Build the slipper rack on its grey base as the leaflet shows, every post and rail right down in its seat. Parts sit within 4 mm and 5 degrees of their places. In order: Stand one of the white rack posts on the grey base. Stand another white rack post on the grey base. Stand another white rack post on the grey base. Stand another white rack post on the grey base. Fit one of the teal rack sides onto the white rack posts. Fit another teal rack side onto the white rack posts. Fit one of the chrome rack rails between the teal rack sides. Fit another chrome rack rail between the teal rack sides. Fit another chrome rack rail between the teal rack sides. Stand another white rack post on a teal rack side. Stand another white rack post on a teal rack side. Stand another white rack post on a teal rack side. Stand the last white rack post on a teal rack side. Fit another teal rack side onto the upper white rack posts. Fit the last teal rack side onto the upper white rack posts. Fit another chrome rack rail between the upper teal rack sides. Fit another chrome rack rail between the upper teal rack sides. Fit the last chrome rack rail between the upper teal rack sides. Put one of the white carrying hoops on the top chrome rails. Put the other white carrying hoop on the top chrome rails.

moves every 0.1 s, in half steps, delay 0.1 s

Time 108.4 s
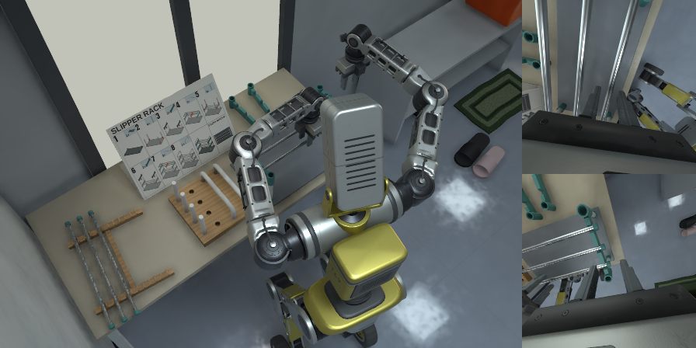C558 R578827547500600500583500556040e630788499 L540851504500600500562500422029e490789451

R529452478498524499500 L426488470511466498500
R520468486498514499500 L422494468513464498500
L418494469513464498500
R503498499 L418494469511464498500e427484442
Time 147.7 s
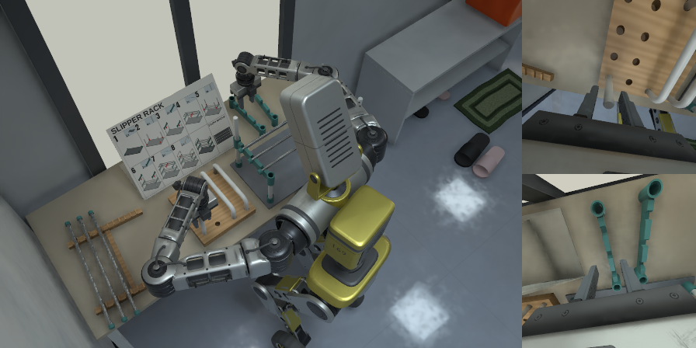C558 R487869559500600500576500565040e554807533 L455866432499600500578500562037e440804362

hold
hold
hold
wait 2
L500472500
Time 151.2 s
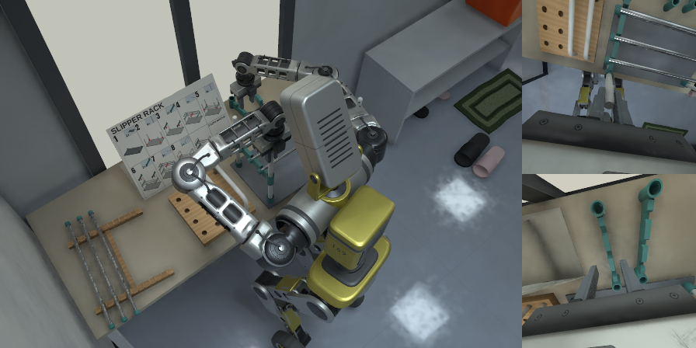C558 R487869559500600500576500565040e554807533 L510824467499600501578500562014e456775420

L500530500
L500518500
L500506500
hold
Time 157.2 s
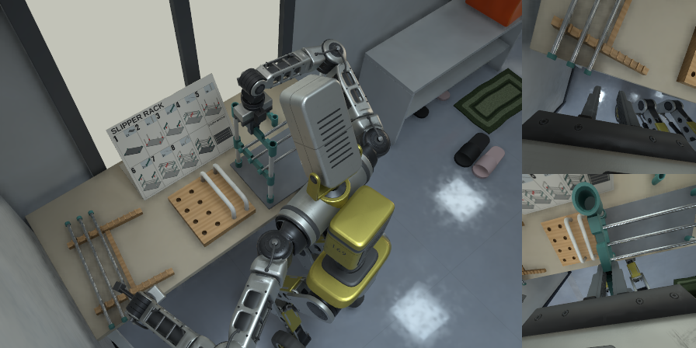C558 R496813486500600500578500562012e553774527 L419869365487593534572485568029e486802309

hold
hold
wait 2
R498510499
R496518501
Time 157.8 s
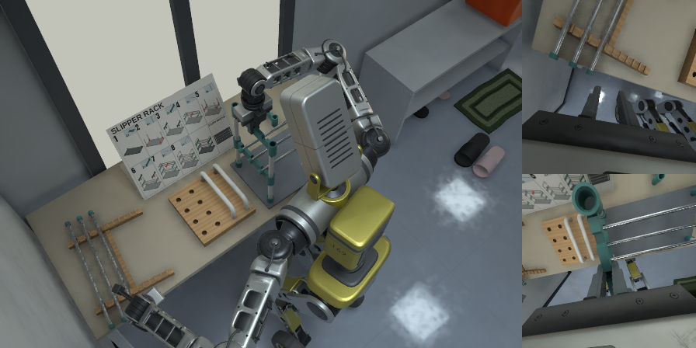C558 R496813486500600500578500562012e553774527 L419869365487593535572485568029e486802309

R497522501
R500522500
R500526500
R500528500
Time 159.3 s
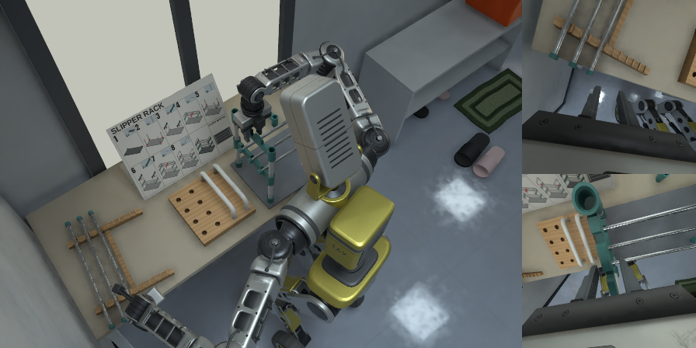C558 R496821486500600500578500562038e553778528 L419869365487593535572485568029e486802309

R499490502
R499468502
R498452512
R495450538502502501503
R491458567e527474501
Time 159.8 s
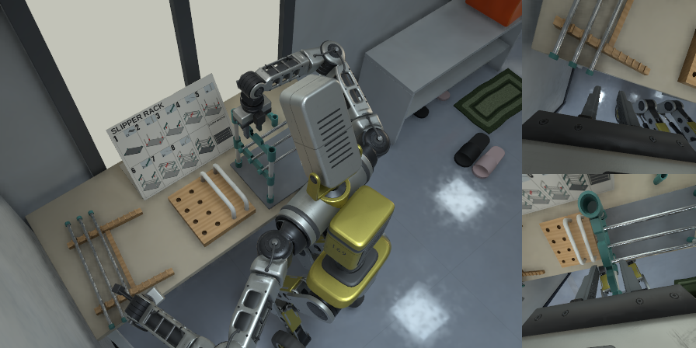C558 R495815487500600500578500562038e553776528 L419869365487593535572485568029e486802309

R487470591500504500500e532480505
R486484599e526496509
R490502594500504500500
R496520583500504500500
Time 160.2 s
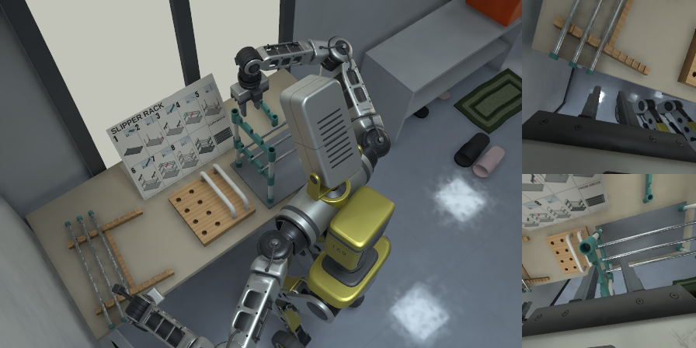C558 R493808502499600500580500560041e558773529 L419869365487593535572485568029e486802309

R499542576
R499560574502502501500
R501572575502504501500
R502574577500504500500
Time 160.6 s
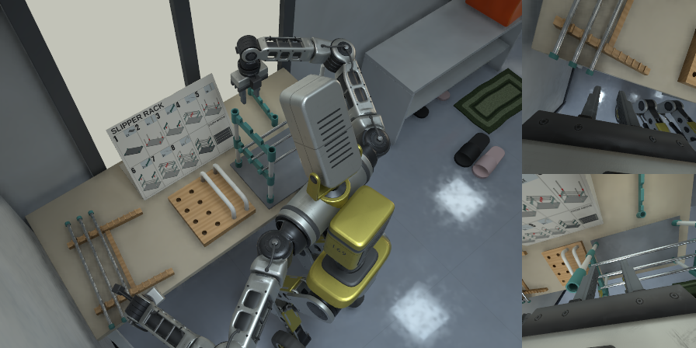C558 R493816521500600500581500559041e562779532 L419869365487593535572485568029e486802309

R504574578500504500500
R508574579e515530512
R509576577502504501500
R511574576
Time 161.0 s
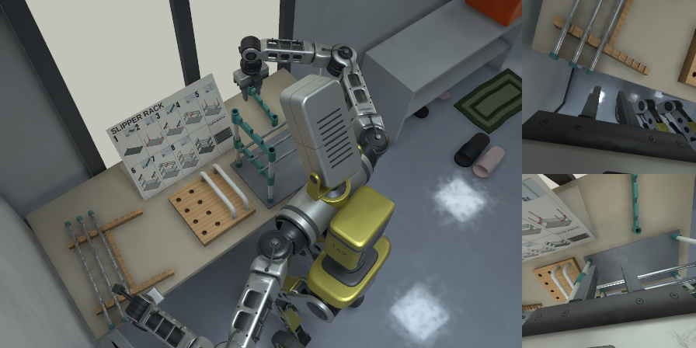C558 R494832538500600500583500556041e565787535 L419869365487593535572485568029e486802309

R513574577500504500500
R515574577
R516574574
R518574574502502501500
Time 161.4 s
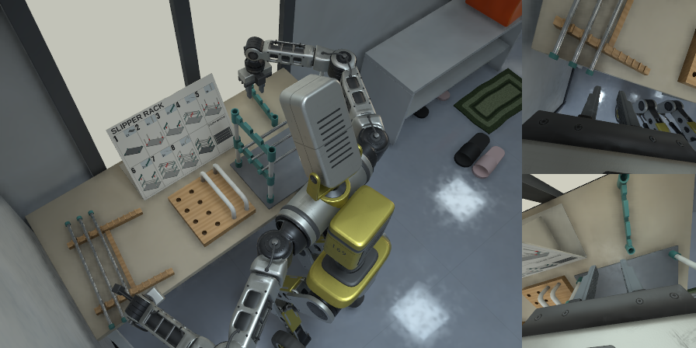C558 R497849555500600499584500554041e566795537 L419869365487593535572485568029e486802309

R521574573502504501500
R520568569
R515554554500502500500
R509536535
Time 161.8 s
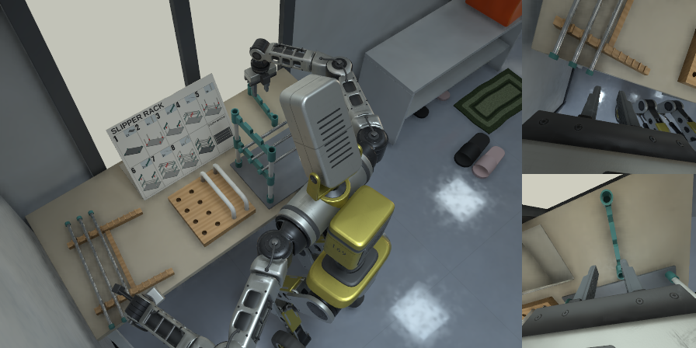C558 R501864570500600500585500553041e565802537 L419869365487593535572485568029e486802309

R505516517502502501500
hold
R500500500
hold
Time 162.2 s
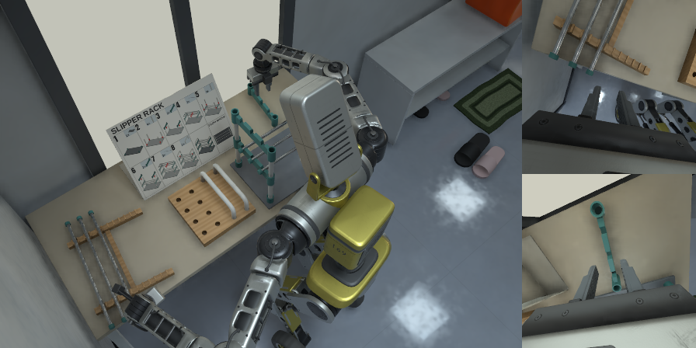C558 R503869575500600500586500552041e563805536 L419869365487593535572485568029e486802309

R500510500500500500491
R500532500
R499558497
R499578497
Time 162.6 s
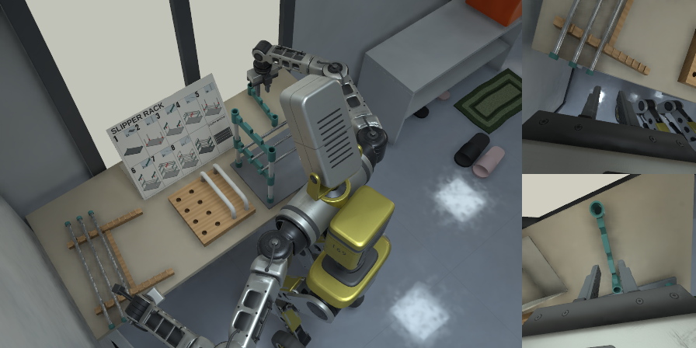C558 R503872575500600500586500552032e563807536 L419869365487593535572485568029e486802309

R500580500
R500566500
R498544499500500500500
R500520500
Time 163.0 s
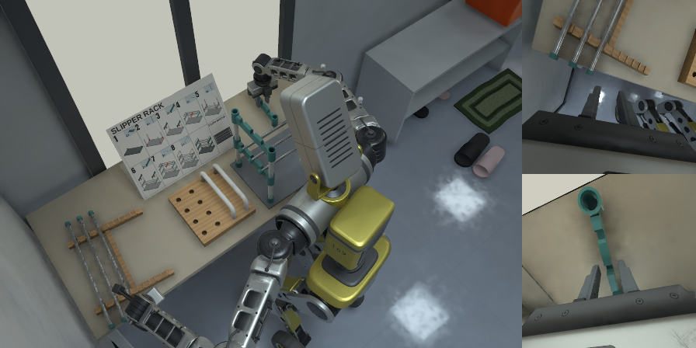C558 R502888575500600500586500552032e559815534 L419869365487593535572485568029e486802309

hold
hold
R500500500500500500468
hold
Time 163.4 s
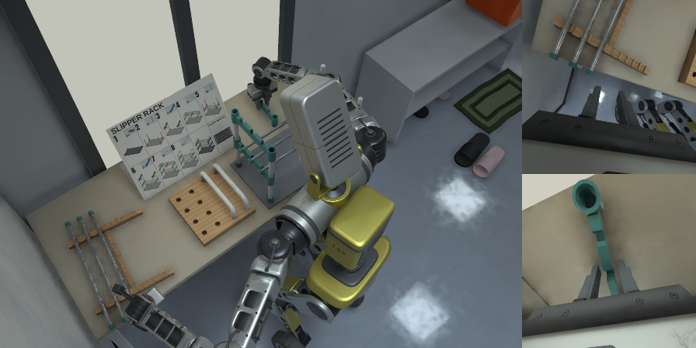C558 R502890575500600500585500552032e558816533 L419869365487593535572485568029e486802309

hold
hold
hold
hold
R499472497
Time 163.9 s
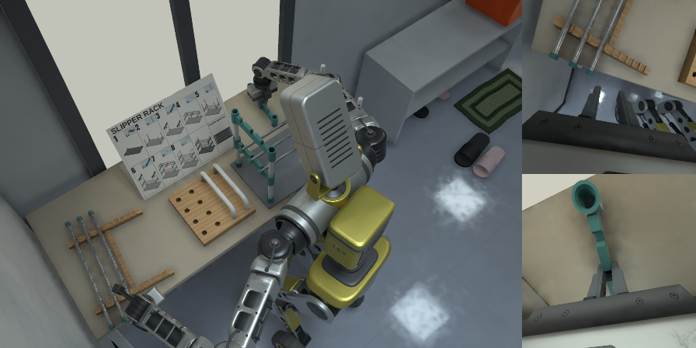C558 R502890575500600500585500552012e558816533 L419869365487593535572485568029e486802309

R497444490e519464513
R490424469500498500500e524452517
R483420445500496500500
R480420429500494500500
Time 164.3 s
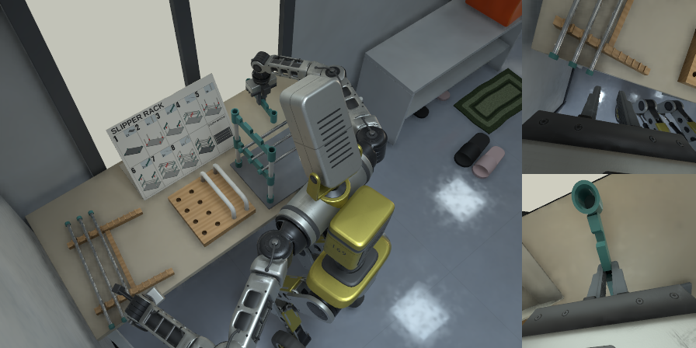C558 R501878570500600500585500553012e562810536 L419869365487593535572485568029e486802309

R480420425498494499500
R484420426498494499500
R487416430498492499500
R491414431498492499500e504458499
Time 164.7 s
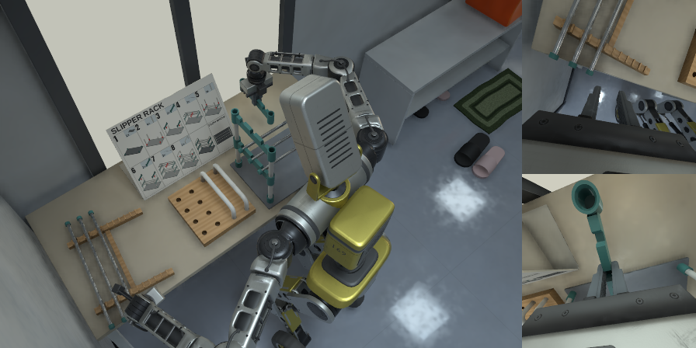C558 R497863556500600500583500556012e567802537 L419869365487593535572485568029e486802309

R492412432498492499500e499454497
R501412432500490500500
R513414434500488500500
R534416446498486499500
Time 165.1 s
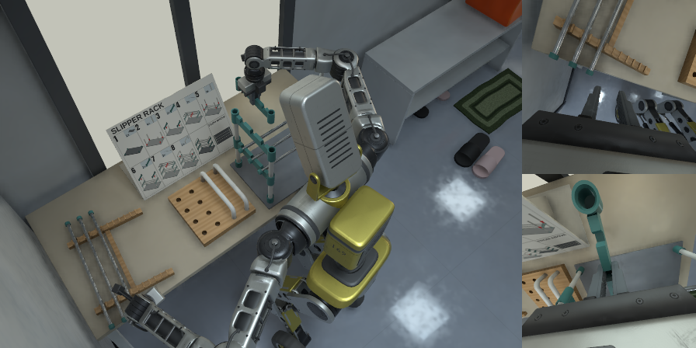C558 R496842540500600501578500562012e568793537 L419869365487593535572485568029e486802309

R553420464498486499500
R568428492500486500500
R581436518500486500500
R586446539499488497500
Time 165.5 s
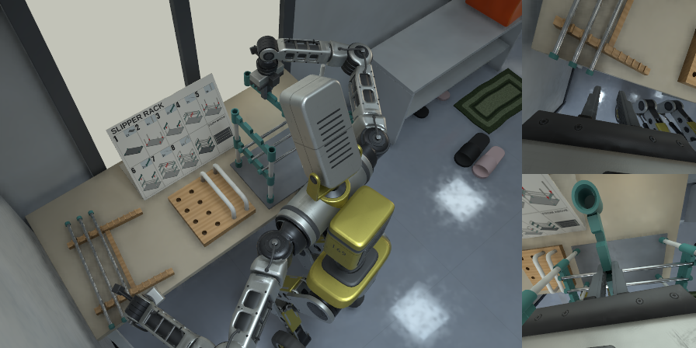C558 R506828534499600501572500569012e577787537 L419869365487593535572485568029e486802309

R586452552499490497500e569492497
R583458559498492499500
R581464558500492500500
R567472549501494498500
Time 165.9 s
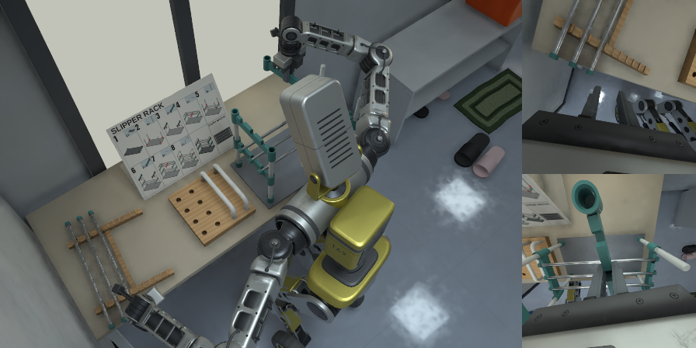C558 R526816545499600499566501575012e592786537 L419869365487593535572485568029e486802309

R549478536501494498500
R525488519
hold
hold
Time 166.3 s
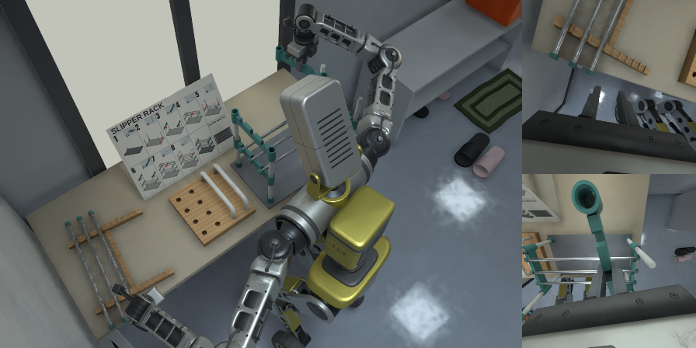C558 R535813552500600500563500577012e599787536 L419869365487593535572485568029e486802309

hold
R500500500
B500500499
B500500492
B500500478
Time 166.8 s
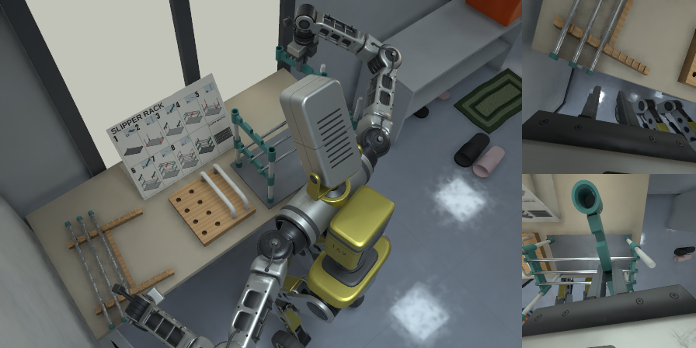C558 R536813552500600500564500577012e599787536 L419869365487593535572485568029e486802309

R502500501 L499500502 B500500462
B500500448
R502500501 L499500502 B500500438
B500500431
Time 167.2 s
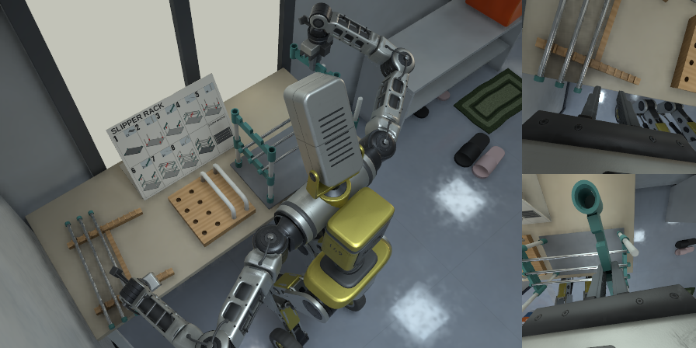C558 R547813553500600500570500572012e612787531 L415869376490593536577485562029e476802317

R502500501 B500500429
L502500501 B500500430
B500500436
L500500500 B500500445
